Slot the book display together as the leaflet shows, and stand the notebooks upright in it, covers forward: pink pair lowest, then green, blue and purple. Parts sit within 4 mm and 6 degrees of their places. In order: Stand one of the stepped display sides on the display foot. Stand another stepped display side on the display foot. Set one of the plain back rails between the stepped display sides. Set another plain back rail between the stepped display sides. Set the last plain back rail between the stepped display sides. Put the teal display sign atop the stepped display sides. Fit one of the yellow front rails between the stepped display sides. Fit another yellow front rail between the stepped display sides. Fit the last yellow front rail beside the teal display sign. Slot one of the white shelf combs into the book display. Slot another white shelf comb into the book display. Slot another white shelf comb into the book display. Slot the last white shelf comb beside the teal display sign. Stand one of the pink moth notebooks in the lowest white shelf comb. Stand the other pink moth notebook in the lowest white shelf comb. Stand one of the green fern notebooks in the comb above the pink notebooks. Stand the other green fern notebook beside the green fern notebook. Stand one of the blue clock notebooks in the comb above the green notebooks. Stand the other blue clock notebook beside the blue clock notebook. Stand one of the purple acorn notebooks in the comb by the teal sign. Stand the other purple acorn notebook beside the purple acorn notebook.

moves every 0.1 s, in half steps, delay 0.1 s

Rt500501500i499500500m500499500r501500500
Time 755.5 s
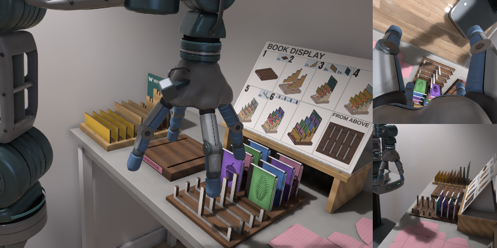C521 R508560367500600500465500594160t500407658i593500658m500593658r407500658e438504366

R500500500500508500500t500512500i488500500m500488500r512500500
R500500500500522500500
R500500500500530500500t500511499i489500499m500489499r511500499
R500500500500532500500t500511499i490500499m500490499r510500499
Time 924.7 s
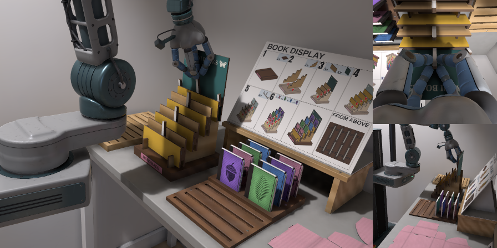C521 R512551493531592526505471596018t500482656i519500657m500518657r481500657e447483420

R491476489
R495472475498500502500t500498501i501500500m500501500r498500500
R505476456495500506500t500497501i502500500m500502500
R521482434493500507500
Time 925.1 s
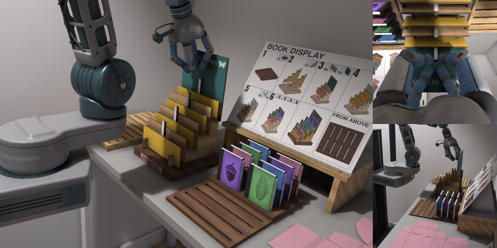C521 R511546489530592525505472596020t500481656i520500657m500520657r480500657e446484417

R534490415491500509500
R542506410491500511500
R550524413491498513500t500499500
R556544426489498513500
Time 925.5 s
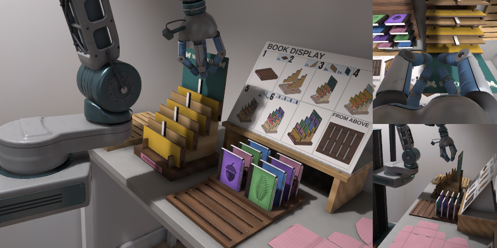C521 R518546471524595519507478597023t500479657i522500657m500521657r479500657e446484413

R559560438489500513500
R558572452489500511500
R557580460489500511500
R556584466491498511500
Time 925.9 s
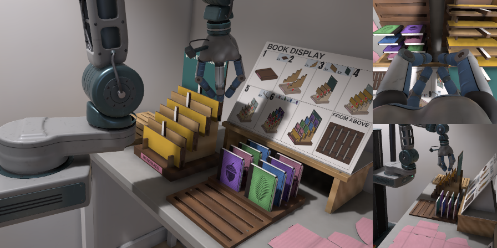C521 R530559459514598512507487599024t500478657i522500657m500521657r479500657e457482415

R556584470491498511500
R551582471489500511500
R547582475489500511500
R542576481491500509500
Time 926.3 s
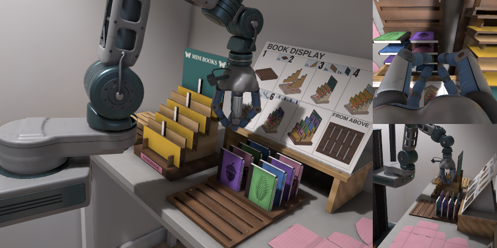C521 R541577452505600504507495600024t500478657i522500657m500521657r479500657e475482421

R534566484493500507500
R521554490
R508546497498500500500
R502538498
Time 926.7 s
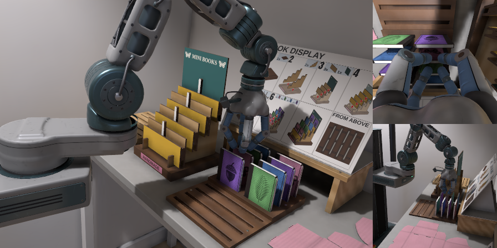C521 R547591449500600500507500600024t500478657i522500657m500521657r479500657e490487425

R500530500
R500516500
hold
hold
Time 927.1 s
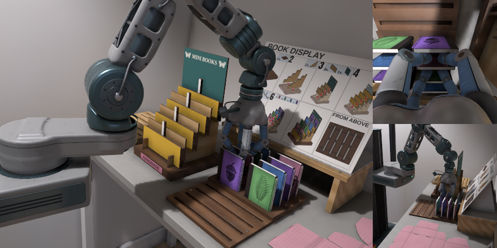C521 R547596449500600500507500600024t500478657i522500657m500521657r479500657e493488427

Rt500504500i496500500m500496500r504500500
hold
Rt500504500i496500500
Rt500504500i496500500m500496500r504500500
Rt500502500i496500500m500496500r502500500
Ri498500499m500498499r502500499
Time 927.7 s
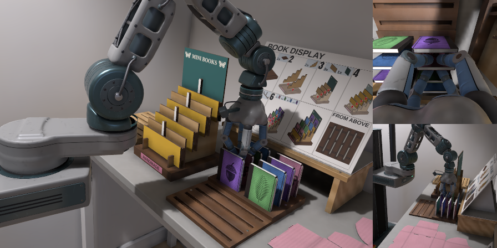C521 R547596449500600500507500600015t500483658i517500658m500517658r482500658e493488427

Rt500505497i491500495m500492495r509500495
Rt500510494i485500491m500485491r516500491
R500496500t500511494i483500491m500483491r517500491
R500478500m500485492
R500454500i485500492
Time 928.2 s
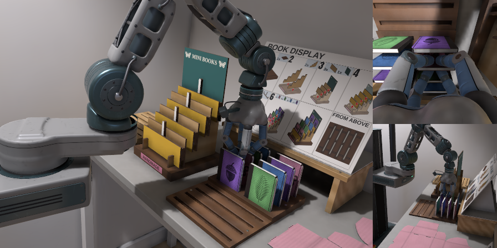C521 R547595449500600500507500600012t500485656i515500656m500515656r485500656e492488426

R496428502
R490410501
R480398502
R465396504
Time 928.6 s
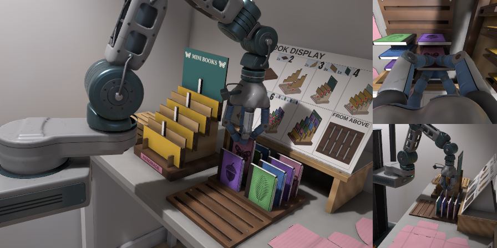C521 R546582449500600500507500600012t500485656i515500656m500515656r485500656e486485424

R449402508
R432412511
R418426513
R410438516
